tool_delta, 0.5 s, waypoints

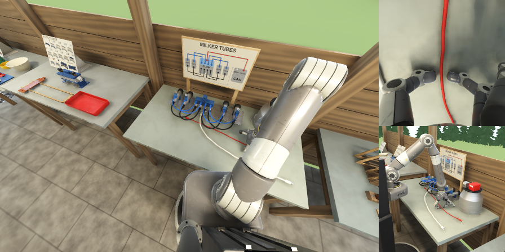R 429 858 406, 4 100 6, 51 -7 85, 21, tips 0 -24 157, 30 124 157, 0 21 160, -30 124 157. Base. Head 2 56. Camera 863, 0 83 56, 100 0 0

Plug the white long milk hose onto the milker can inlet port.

R500500500500500500490t500505501i500500500m500494500r500501501 B500500500 E500500
